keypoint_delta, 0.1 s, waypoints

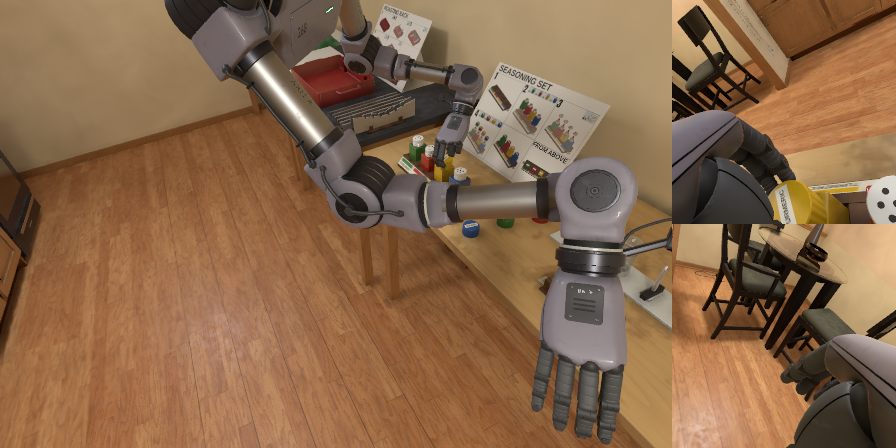R 239 485 243, 11 99 -8, -40 -3 -92, 96, tips 15 -12 123, 26 105 124, 5 106 125, -16 106 122, -40 102 103. L 247 701 1083, 0 100 0, 62 0 78, 42, tips 19 -17 124, 23 -74 125, 5 -73 125, -12 -43 56, -28 -40 51. Base. Camera 809, -8 64 76, 99 13 0

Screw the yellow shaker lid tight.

R500499500 L510480490513500516487500484t497510500i501489500m500487500r500503506l501502506 B500500500
